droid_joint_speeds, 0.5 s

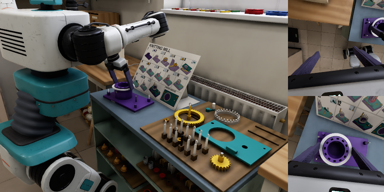R joints 98 7 -109 102 -106 76 104, 452 9 805, 34 -6 -94, -10 -99 3, 119. L joints -22 128 32 108 125 -84 34, 398 324 1007, 0 0 -100, 0 -100 0, 128. Torso joints 285. Base. Camera -358 -750 1236, 73 55 -41, 61 -79 1

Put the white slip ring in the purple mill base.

[-0.02, -0.01, -0.02, -0.01, -0.02, -0.01, 0.01, 0.12, 0.00, 0.00, 0.00, 0.00, 0.00, 0.00, 0.00, 0.00, 0.000, 0.000, 0.000, 0.000]
